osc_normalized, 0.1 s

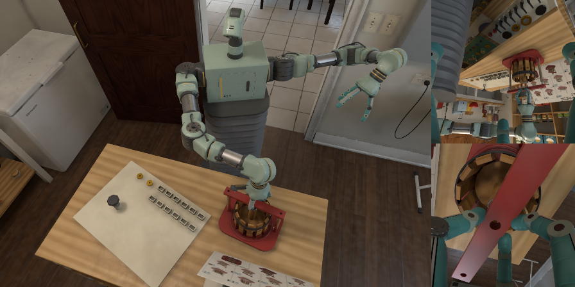R 584 22 225, 0 -1 -100, -85 52 -1, 28, tips 0 -31 147, 14 11 143, -14 11 143. L 257 468 362, 22 -54 -82, 65 71 -29, 142, tips 0 82 147, 71 -41 147, -71 -41 147. Base. Camera 1045 -133 1279, -58 1 -81, 8 100 -4

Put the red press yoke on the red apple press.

[-0.001, -0.001, -0.033, 0.000, 0.000, 0.000, 0.82, 0.000, 0.000, 0.000, 0.000, 0.000, 0.000, 0.000, 0.000, 0.000, 0.000, 0.000, 0.000, 0.000, 0.000, 0.000, -1.00, 0.000, 0.000, 0.000, 0.000, 0.000, 0.000, 0.000, 0.000, 0.000, 0.000, 0.000, 0.000]
